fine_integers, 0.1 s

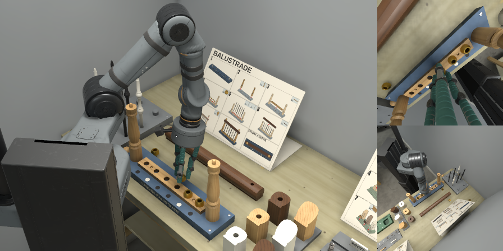R 266 -223 949, -14 12 -98, -65 -76 -1, 28. Base. Camera -885 -385 2083, 78 9 -63, 11 -99 -1
26606,-22283,94920,-28734,10525,2675,2792,0,0,0

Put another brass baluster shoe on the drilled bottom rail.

25989,-21244,93920,-28717,10518,2790,2172,4,9,0
